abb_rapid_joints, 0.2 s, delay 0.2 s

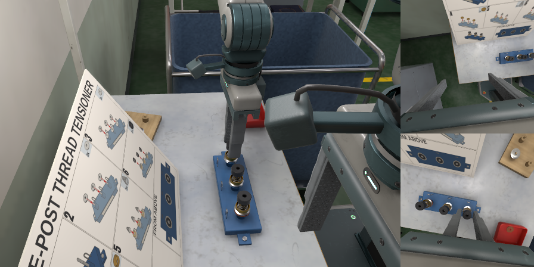R joints 103 13 -105 106 -81 75 -91, 523 27 76, 0 0 -100, 3 -100 0, 35. L joints -26 127 30 111 120 -77 36, 505 404 245, 0 0 -100, 0 -100 0, 128. Torso joints 669. Base. Camera 656 531 555, -9 -75 -66, -99 10 2
T_ROB_R: MoveAbsJ [102.6,12.6,-105.1,105.6,-81.5,74.9,-91.4], vmax, fine, tool0;
T_ROB_R: g_MoveTo 35.4;
T_ROB_L: MoveAbsJ [-26.1,126.7,30.0,111.4,120.2,-77.4,35.8], vmax, fine, tool0;
T_ROB_L: g_MoveTo 128.0;
Set_torso [668.7];
Set_base [0.0,0.0,0.0];

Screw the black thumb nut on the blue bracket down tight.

T_ROB_R: MoveAbsJ [100.1,13.1,-102.1,105.4,-83.0,77.9,-151.3], vmax, fine, tool0;
T_ROB_L: MoveAbsJ [-26.2,126.7,29.9,111.4,120.2,-77.3,35.8], vmax, fine, tool0;
Set_base [0.2,0.1,0.0];
